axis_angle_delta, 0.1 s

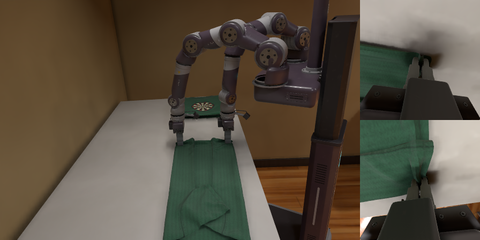R 267 127 17, 1 0 -100, 50 -87 0, 8. L 468 243 17, 0 0 -100, 50 -86 0, 9. Base. Camera -235 1206 657, 53 -74 -40, -83 -55 -8

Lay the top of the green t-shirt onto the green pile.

right position: -0.1 0.1 -0.2; rotation: 0.33 0.94 0.09 0.2; gripper: 0.0
left position: -0.1 0.1 -0.3; rotation: 0.51 0.86 0.03 0.3; gripper: 0.6
base: 0.0 0.0 0.0
